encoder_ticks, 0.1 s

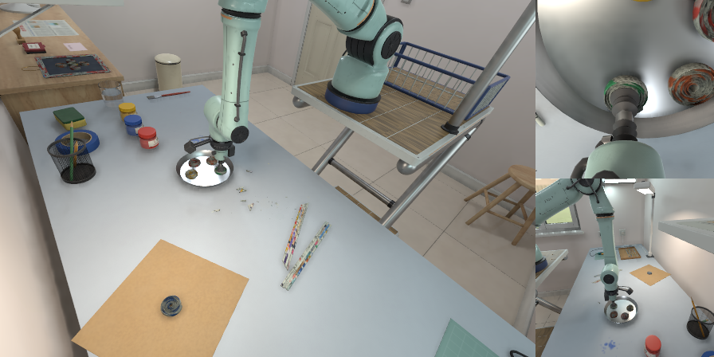R joints 7 61 0 118 1 1 -8, 673 -181 759, -1 0 -100, 0 -100 0, 0. Camera 1014 347 1292, -55 -52 -66, -76 63 14
2131,2746,2048,3390,2055,2060,1958,0

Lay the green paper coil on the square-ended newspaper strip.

2130,2726,2049,3400,2056,2068,1958,0
